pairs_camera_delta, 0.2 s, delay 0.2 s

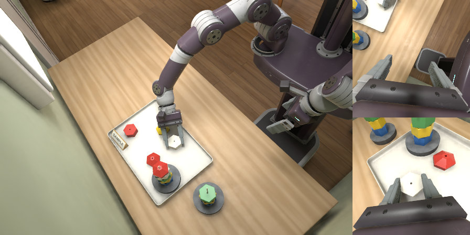R -7 97 991, 20 96 20, -98 19 7, 51. L 325 0 771, -24 28 93, 63 -69 37, 94. Base. Camera 923, -14 -49 -86

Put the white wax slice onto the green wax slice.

R: position x=-1 y=-10 z=-23 rotation rx=-0.1 ry=-0.1 rz=+0.4 grip=-6 | L: position x=+0 y=+0 z=+0 | base forward=+0 left=+0 turn_left=+0.0
